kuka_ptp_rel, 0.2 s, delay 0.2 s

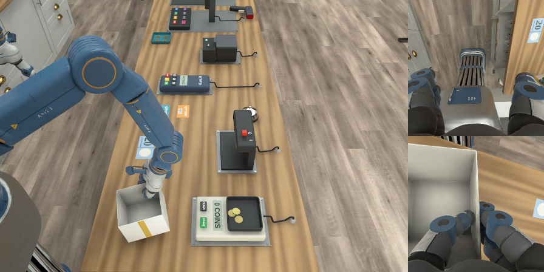R joints 50 45 -23 100 29 44 -101, 220 -484 118, 4 42 -91, 98 16 12, 0, tips 0 -12 115, 15 7 119, -15 7 119. L joints -42 43 -11 91 -11 58 130, 441 -78 384, 0 0 -100, 0 -100 0, 115, tips 0 72 116, 15 -71 117, -15 -71 117. Torso joints 435. Camera -382 -671 964, 70 1 -71, 0 -100 0

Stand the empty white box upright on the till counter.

R: PTP_REL {A1 0.65, A2 2.43, A3 0.56, A4 -1.70, A5 0.07, A6 0.49, A7 0.03}
L: PTP_REL {A1 -0.03, A2 -0.08, A3 -0.01, A4 0.08, A5 -0.01, A6 -0.01, A7 0.02}
